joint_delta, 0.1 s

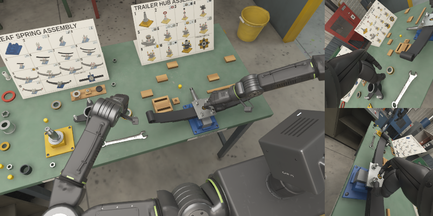R joints 115 42 -133 124 85 -18 10, 422 -58 118, 2 7 -100, 33 94 7, 14, tips 14 21 90, 14 58 92, 5 37 62, -9 34 56, -18 33 50. L joints 132 85 -123 123 89 -60 15, 453 308 233, 1 0 -100, -91 42 -1, 6, tips 12 -26 104, 13 -52 105, 5 -36 63, -8 -34 56, -18 -33 50. Torso joints 711. Base. Camera 38 318 988, 45 -17 -88, -30 -95 3

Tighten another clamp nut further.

R498499501499498499502500t500500500i500500500m500500500r500500500l500500500 Lt500500500i500499500m500500499r500500499l500500500 B500500500
